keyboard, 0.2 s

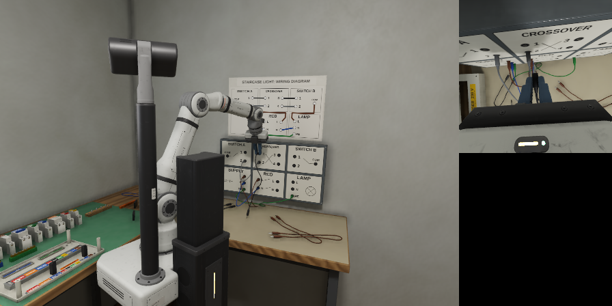R 158 224 1425, 17 91 37, 92 -1 -39, 10. Base. Camera 556, 0 16 99, 100 -2 0

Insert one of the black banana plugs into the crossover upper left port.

> a3 f8 w20 q1 x10
